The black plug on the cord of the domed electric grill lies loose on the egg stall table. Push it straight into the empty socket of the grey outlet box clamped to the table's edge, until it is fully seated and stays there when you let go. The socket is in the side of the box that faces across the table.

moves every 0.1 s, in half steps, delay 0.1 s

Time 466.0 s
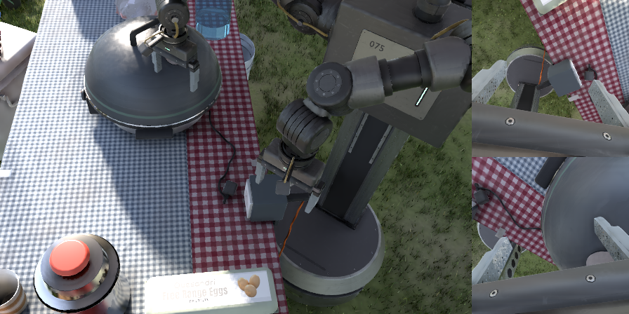C553 R478703470500600500417500556110e487613527 L543693376500600500417500556110e607600383

hold
R500494500 L500494500
R500482500e500482500 L500482500e500482500
R500462500e500464500 L500462500e500464500
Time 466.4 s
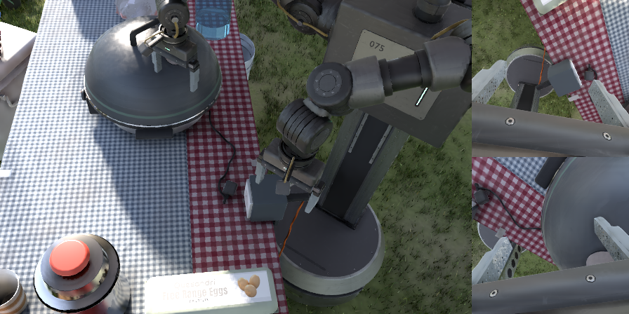C553 R478703470500600500417500556110e487612527 L543693376500600500417500556110e607599383

R502446500e502448500 L502446500e502448500
R502442500e504446501 L502442500e502448502
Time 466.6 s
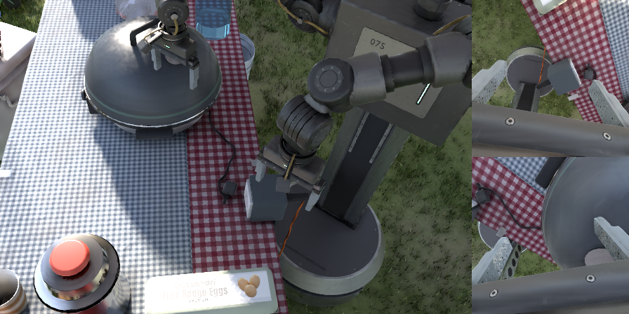C553 R478699470500600500417500556110e487607527 L543688376500600500417500556110e607594383

R502446500e502450502 L502446500e502450502
R500452500e500452500 L500452500e500452502
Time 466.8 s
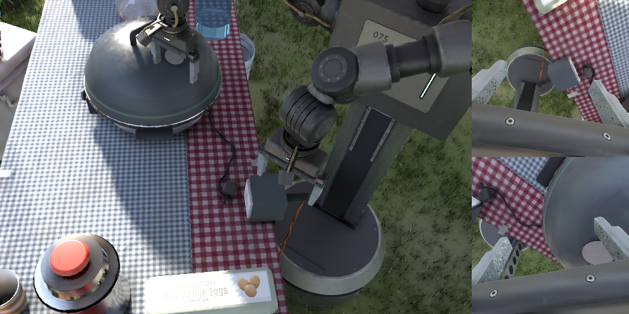C553 R478692470500600500417500556110e488602527 L543681375500600500417500556110e608589383

R500454500e500454500 L500456500e500452500
R500462500e496458499 L500462500e498458498
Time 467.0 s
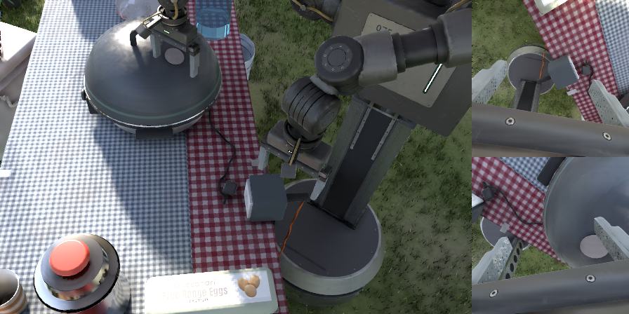C553 R478688470500600500417500556110e488598527 L543678376500600500417500556110e607585383

Re496472499 Le497470496
R502494500 L502492500
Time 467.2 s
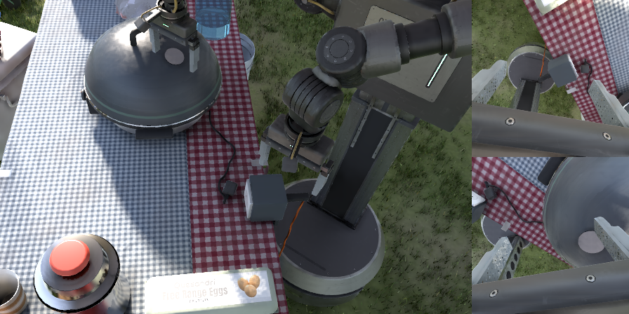C553 R478684470500600500417500556110e487594527 L543674376500600500417500556110e607581383

R500500500
hold
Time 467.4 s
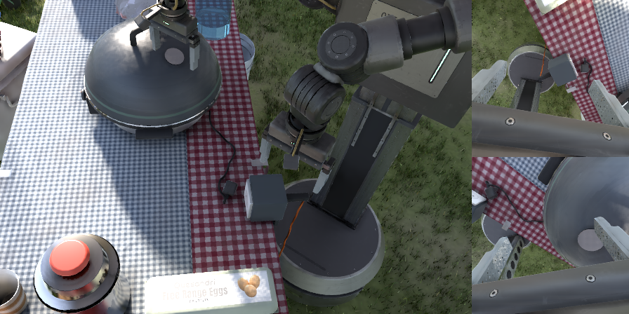C553 R478685470500600500417500556110e487594527 L543674376500600500417500556110e607581383

hold
hold
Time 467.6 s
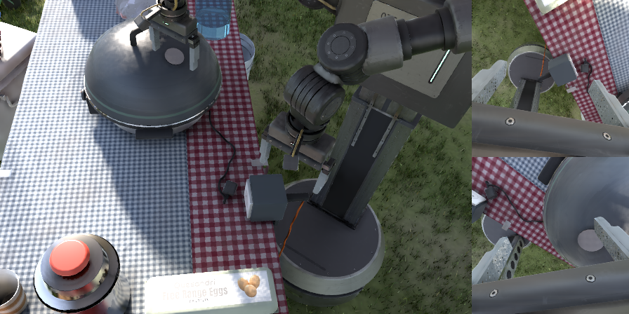C553 R478685470500600500417500556110e487594527 L543674375500600500417500556110e607581383

R504498499490500501500
R505500495480500503500
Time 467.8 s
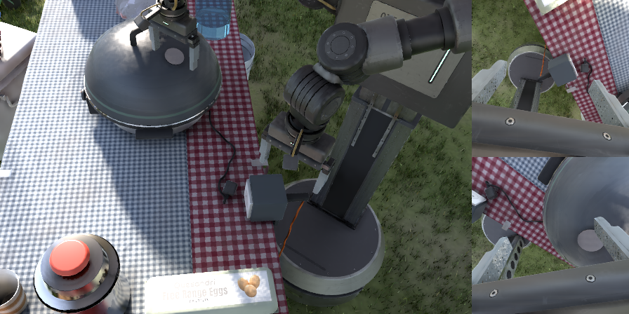C553 R478685470500600500417500556110e487595528 L543674376500600500417500556110e607581383

R507500493470500504500e510556579
R505500493464502505500e519560586
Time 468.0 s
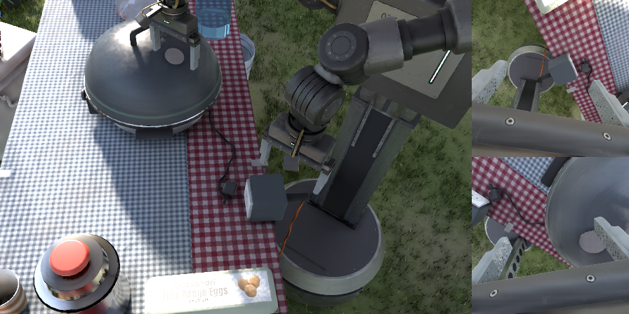C553 R479685469499600492417504556110e488600535 L543674375500600500417500556110e607581383

R506500489460502506500e530554591
R510500484458500506497e541540585
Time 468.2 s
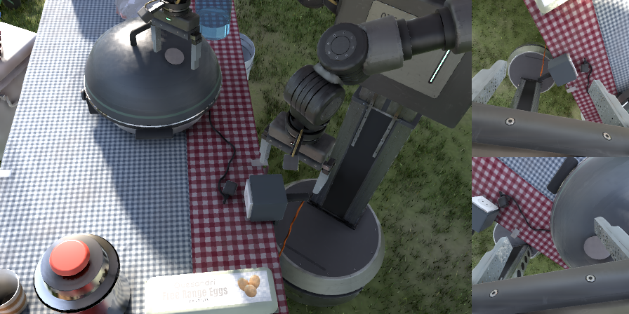C553 R479685468497598480417509556110e491606544 L543674376500600500417500556110e607581383

R509500482458500506500e550524577
R509498482458500506494e555516573
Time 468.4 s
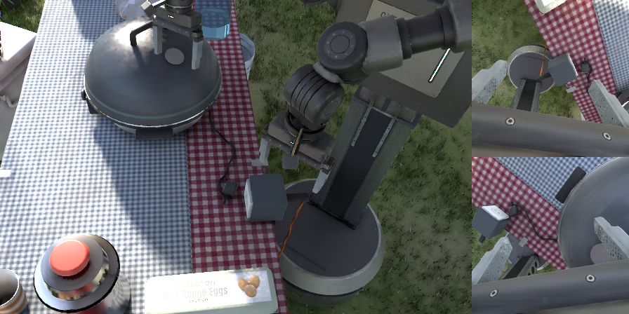C553 R480685466495593463417516553107e495608551 L543674376500600500417500556110e607581383

R510500484458502506500e554516565
R510500484458502506497
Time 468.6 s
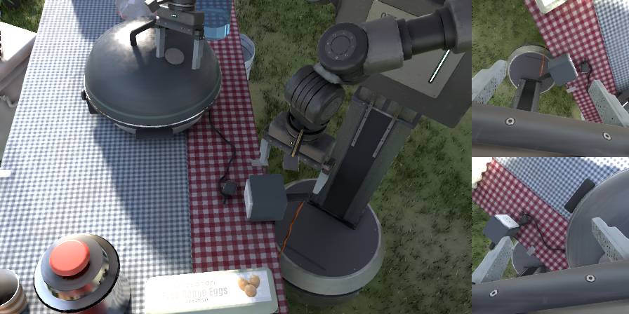C553 R481685465493589454417520551104e500610558 L543674375500600500417500556110e607581383

R509504482458500504500
R509504480458500504496
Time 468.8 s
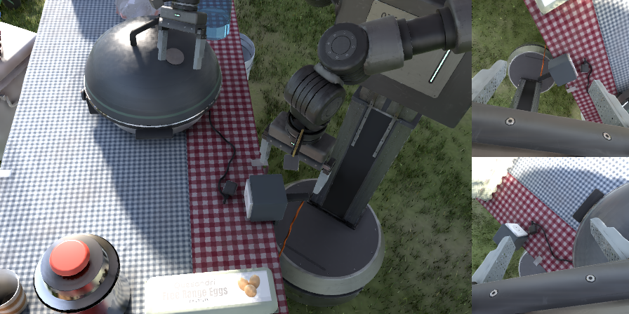C553 R482685463491581442417525549101e504612563 L543674375500600500417500556110e607581383

R511508476458500504500
R514510472458500504492
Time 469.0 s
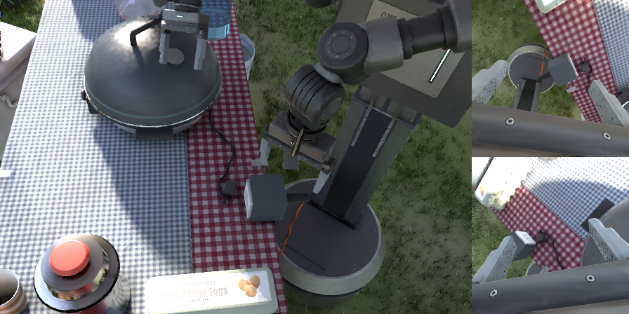C553 R482685461490572432416531545097e508615566 L543674376500600500417500556110e607581383

R517520463458500502500
R521532454462500502489 L500500500
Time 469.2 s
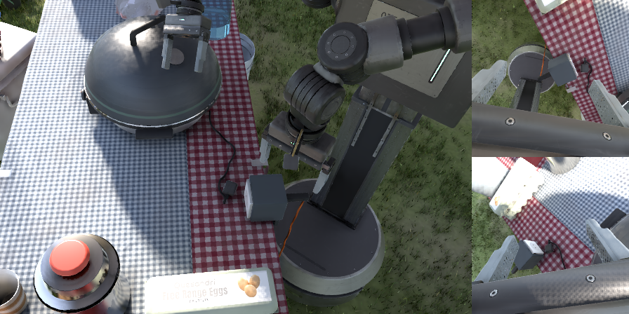C553 R484687458489559420415537539089e508619568 L543674376500600500417500556110e607581383

R529552441475498498500
R536570430491498495491
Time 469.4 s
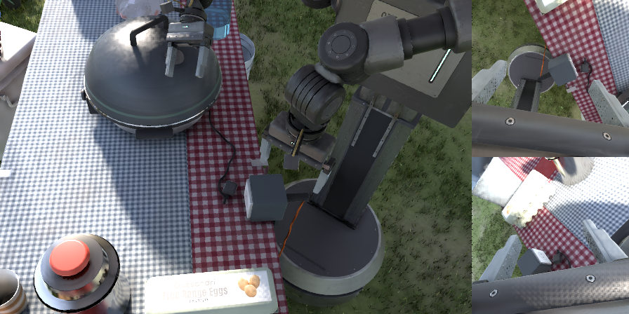C553 R486690454489552415415540535078e504625566 L543674376500600500417500556110e607581383

R542582429513496492500
R545586437529496490494
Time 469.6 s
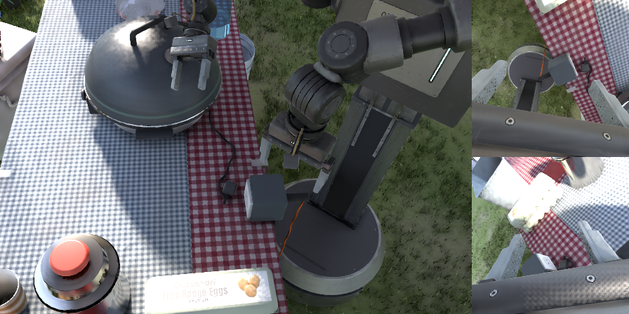C553 R489697447491551414416542534069e495631559 L543674376500600500417500556110e607581383

R543580451537496488500
R543574461539498490495
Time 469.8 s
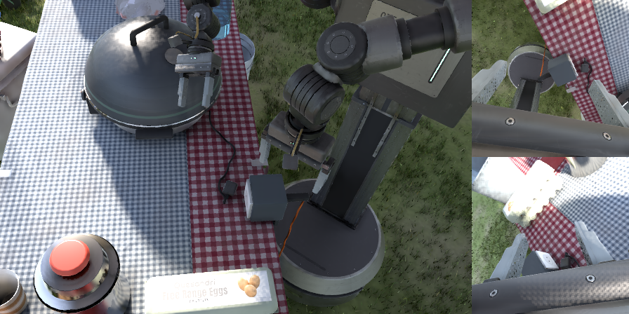C553 R494705441495560420417541537063e488636551 L543674375500600500417500556110e607581383

R538568470541498492500
R536564472541498492500
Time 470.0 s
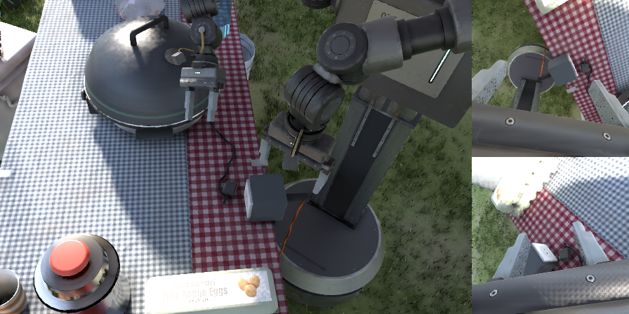C553 R498712438497570429418539541058e482642542 L543674376500600500417500556110e607581383

R533562477543498491500
R535562478543498491500e449546366
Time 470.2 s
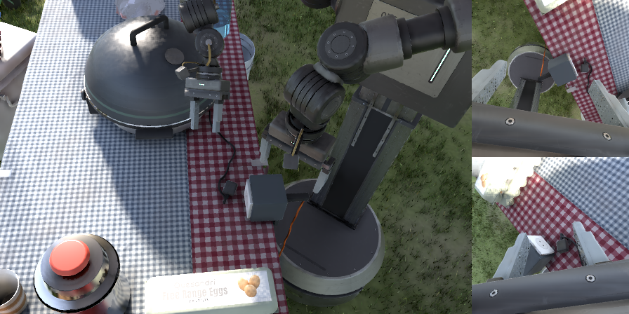C553 R501718435500579438418536546058e477647531 L543674376500600500417500556110e607581383

R536562482544498493500
R536562486544498493500
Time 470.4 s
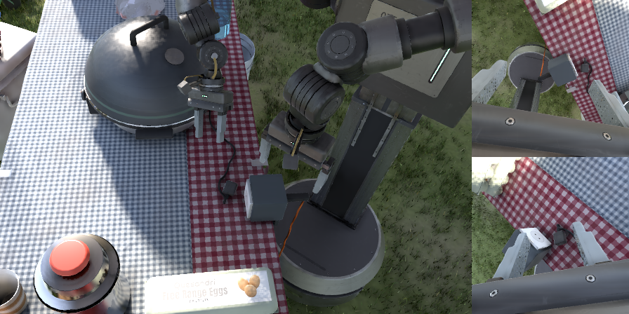C553 R505726433503588453419530551058e473651518 L543674376500600500417500556110e607581383

R537560488544500495500
R537562490544500495500
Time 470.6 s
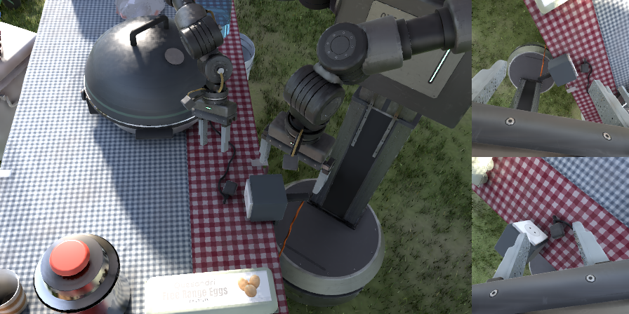C553 R508730432505593462419526553058e471654504 L543674375500600500417500556110e607581383

R539564492542502496500
R540568494542502496500e512524365
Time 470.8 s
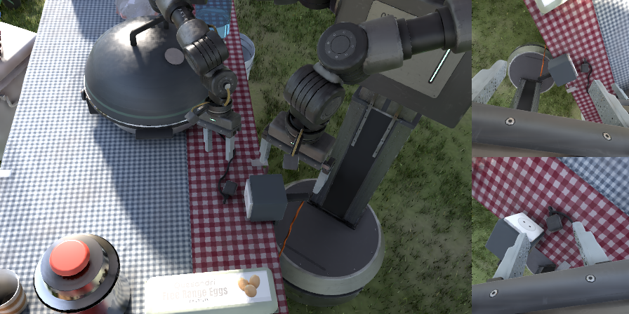C553 R511736431506597476420519556058e471658491 L543674376500600500417500556110e607581383

R538570496538504498500e518510368
R532570495535504503500e522506377
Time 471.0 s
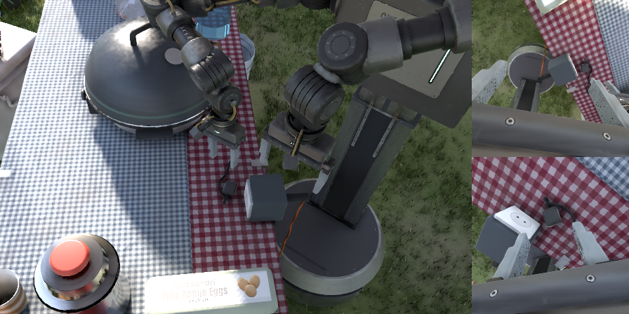C553 R515743430507599489421513559058e472659479 L543674376500600500417500556110e607581383

R522564499525506504500e524512407
R514554500517506506500e523524438
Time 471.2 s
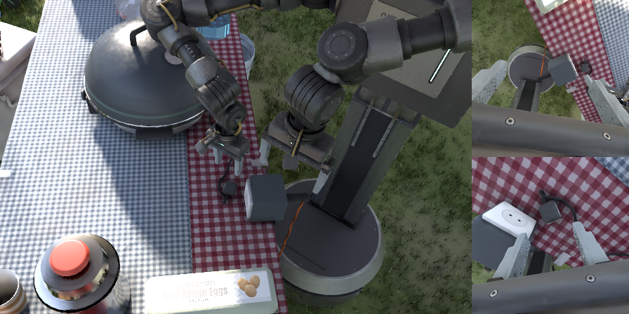C553 R518751430506600501422504562058e475660469 L543674375500600500417500556110e607581383

R507534503507504505500
hold
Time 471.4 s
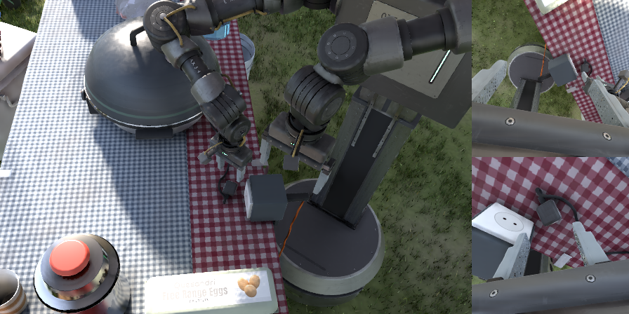C553 R519754430504600504423501563058e476662465 L543674375500600500417500556110e607581383

hold
R500498500500500500500
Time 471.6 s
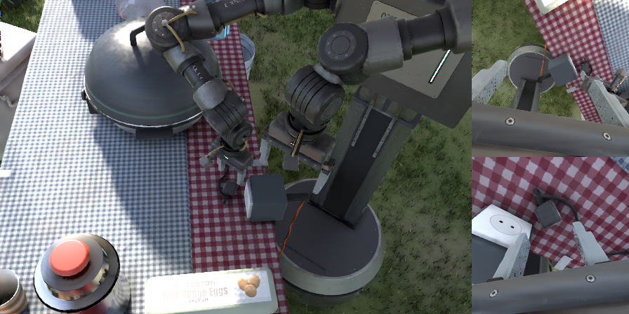C553 R519755430504600505423500563058e476663465 L543674376500600500417500556110e607581383

hold
hold
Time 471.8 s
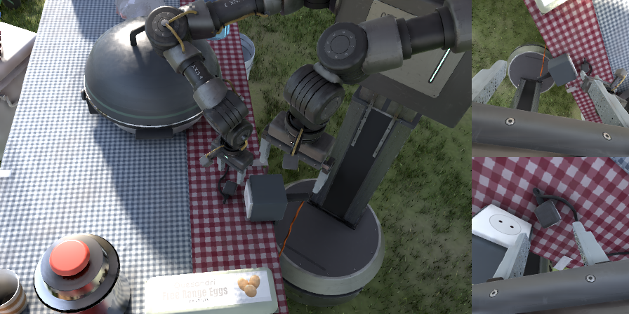C553 R519755430504600505423500564058e476663465 L543674376500600500417500556110e607581383

R499518496500502500500
R499536494502504498500
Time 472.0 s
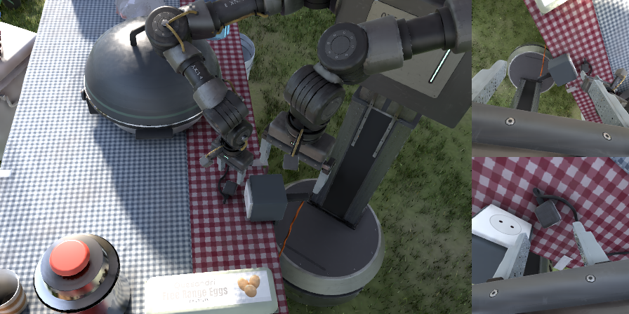C553 R519755430504600505423500564058e476663465 L543674375500600500417500556110e607581383

R501554496503504495500
R502558498501504496500
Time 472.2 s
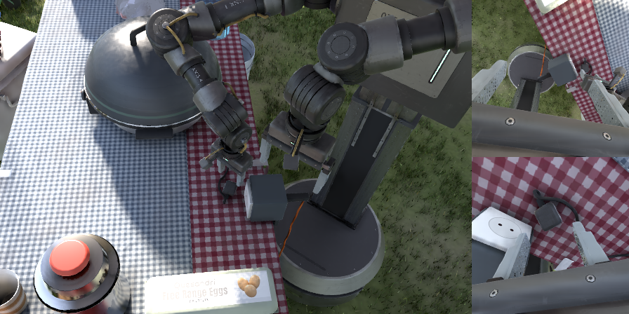C553 R519760429505600505424500565058e477666465 L543674376500600500417500556110e607581383

R502556500500504498500
R502548502
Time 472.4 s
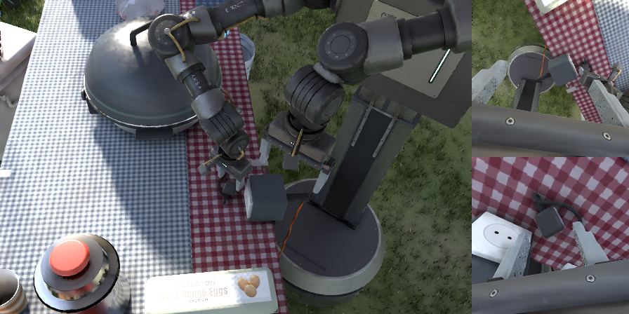C553 R519765429506600506425501566058e479670465 L543674375500600500417500556110e607581383

R502536502
R502528502500500500500
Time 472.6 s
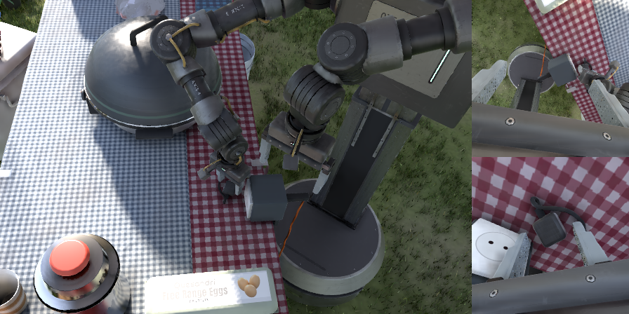C553 R519770429506600506425501566058e479672465 L543674376500600500417500556110e607581383

hold
R500506500
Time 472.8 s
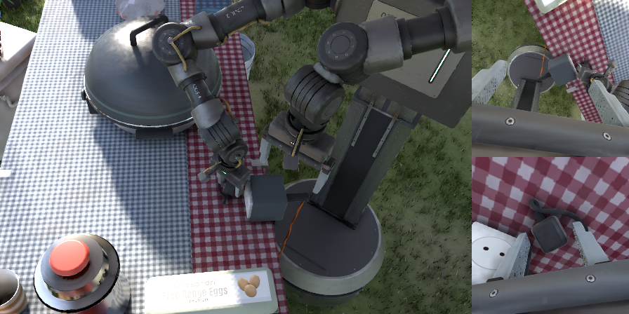C553 R519773430506600506425501566058e480674465 L543674376500600500417500556110e607581383

hold
R500500500500500500460
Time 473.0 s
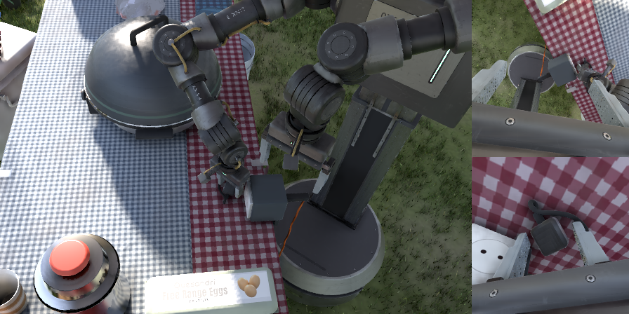C553 R519773429506600506425501566058e480674465 L543674375500600500417500556110e607581383

R502500500500500500460
R502500500500500500460
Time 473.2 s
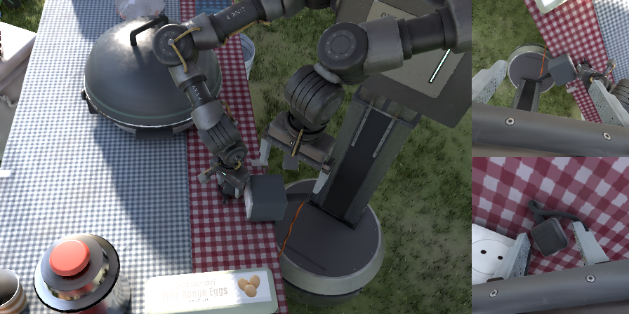C553 R519773429506600506425501566055e480674465 L543674376500600500417500556110e607581383

R500500500500500500460
R500498500500500500490
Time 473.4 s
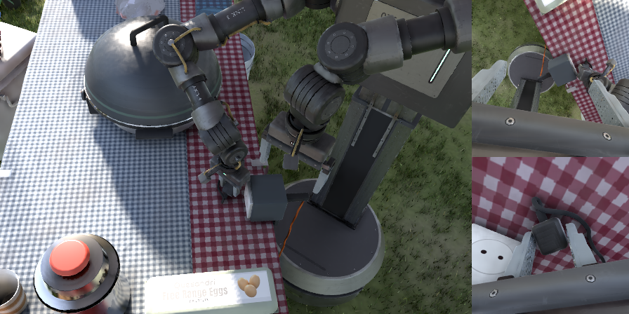C553 R519773429506600506425501566035e480674465 L543674376500600500417500556110e607581383

R500498500500500500490
R500498500500500500490
R500500500500500500490
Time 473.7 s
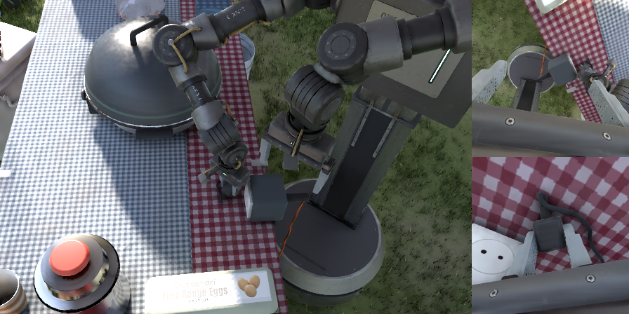C553 R519773429506600506425501566035e480674465 L543674376500600500417500556110e607581383

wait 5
R500482500501502496500
R500464498505506491500e490472500
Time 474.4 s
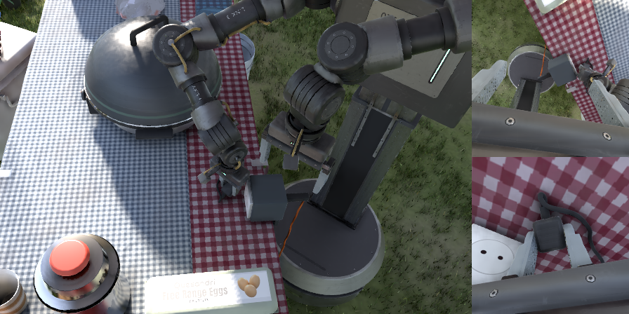C553 R519773429506600506425501566035e480673465 L543674376500600500417500556110e607581383

R495454495509512482500
R493458491514518476500
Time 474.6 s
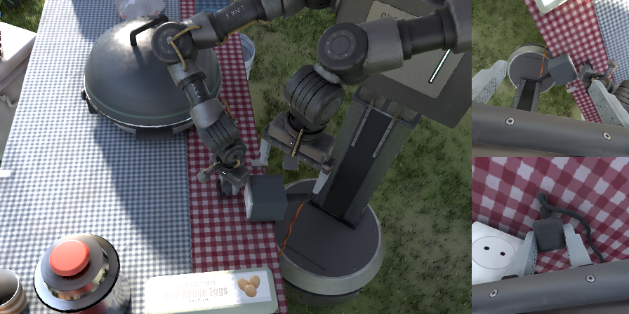C553 R519769429510599507427502568035e478670466 L543674376500600500417500556110e607581383

R490464487516520471500
R490472485516520469500
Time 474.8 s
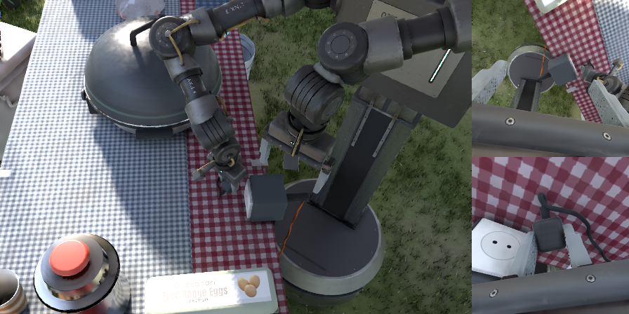C553 R518765428519597511431505573035e478668466 L543674376500600500417500556110e607581383

R489478483518520469500
R489484481518522469500
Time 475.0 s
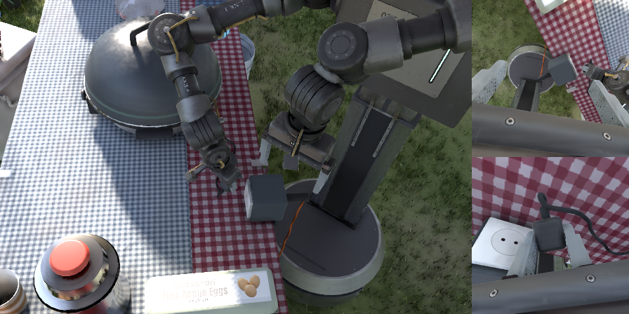C553 R517762427530594515437508577035e478667466 L543674376500600500417500556110e607581383

R489488479516522469500
R489494479516520469500
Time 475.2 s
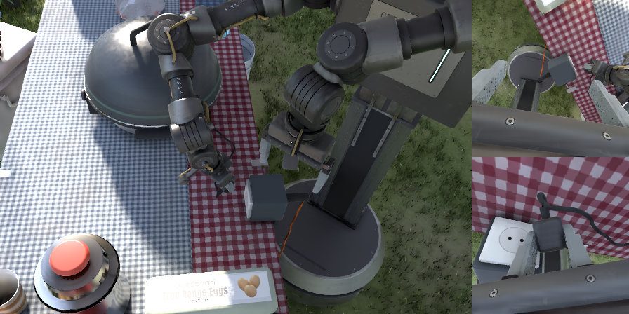C553 R516761425541590518444509582035e478668464 L543674376500600500417500556110e607581383

R491500479516520469500
R495502479518520469500
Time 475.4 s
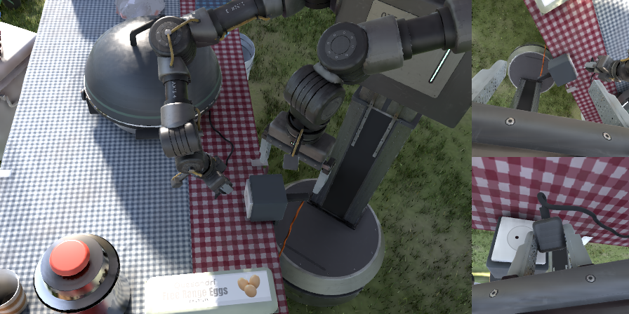C553 R515760423551584519450511586035e480669460 L543674376500600500417500556110e607581383

R497506482518522469500e530516445
R501506482516522469500e535516434
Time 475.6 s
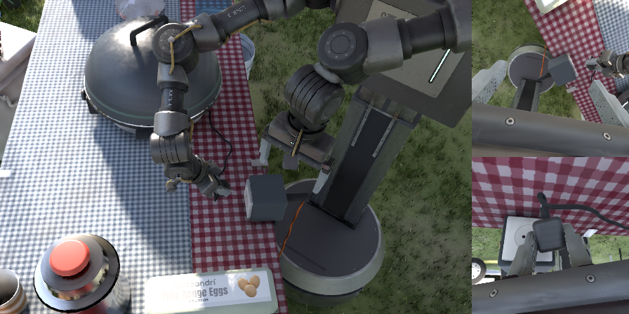C553 R515761421561577520458510590035e483671455 L543674376500600500417500556110e607581383

R504508483516520469500e546518428
R507510483516520469500e559528424
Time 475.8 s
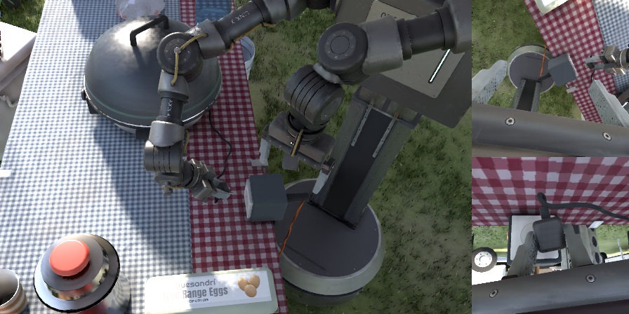C553 R515762420570569519465509593035e487672449 L543674376500600500417500556110e607581383

R512512484516522471500e566540431
R516512485516522471500e563548450
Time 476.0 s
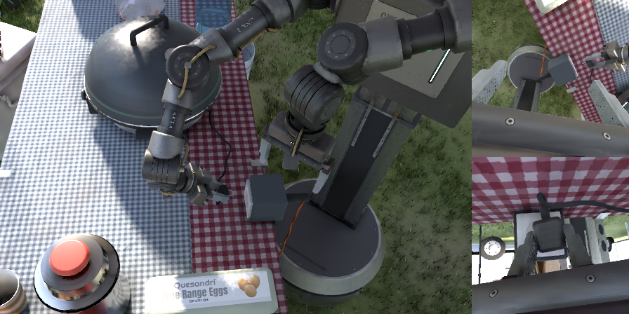C553 R515763418578561518472508596035e493676442 L543674376500600500417500556110e607581383

R521512491514520472500
R524512496512518474500
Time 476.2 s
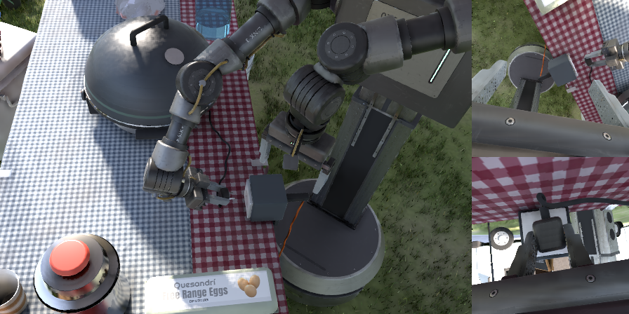C553 R517764417584552515480505598035e499681438 L543674375500600500417500556110e607581383

R522510499511514478500
R518508499509512482500
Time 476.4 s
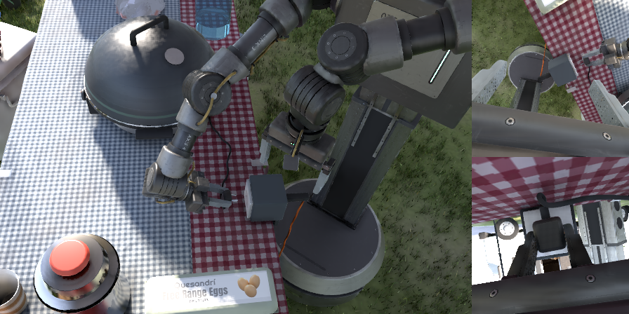C553 R519765416589545512486502599035e501685439 L543674375500600500417500556110e607581383

R512504500
hold
